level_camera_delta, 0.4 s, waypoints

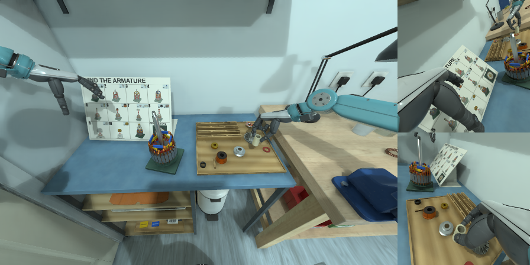R 245 375 390, -30 93 -23, -60 0 80, 9, tips 15 31 124, 15 65 125, 6 44 65. L -402 235 415, 15 99 -2, -57 7 -82, 96, tips 15 12 123, 21 -106 124, 4 -106 125. Base. Head -12 42. Camera 1302, 0 67 74, 100 0 0

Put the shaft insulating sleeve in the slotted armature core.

R500496500500500500491t500508497i501491498m500500498 L500500500 B500500500
